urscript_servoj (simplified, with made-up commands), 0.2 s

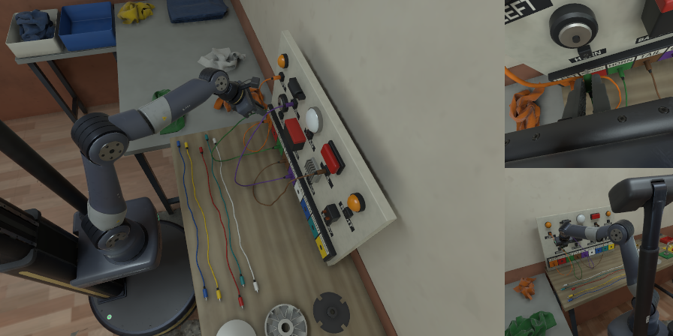R joints -29 27 63 -24 52 37, 631 230 213, 70 1 -72, 1 -100 -1, 12. Torso joints 356. Base. Camera 394 -395 925, 17 49 -86, 96 -27 4
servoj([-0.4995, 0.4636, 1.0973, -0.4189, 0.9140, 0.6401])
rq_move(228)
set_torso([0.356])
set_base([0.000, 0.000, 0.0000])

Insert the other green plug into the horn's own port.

servoj([-0.4852, 0.5044, 1.0453, -0.4097, 0.9139, 0.6224])
rq_move(255)
set_base([0.000, 0.000, -0.0001])
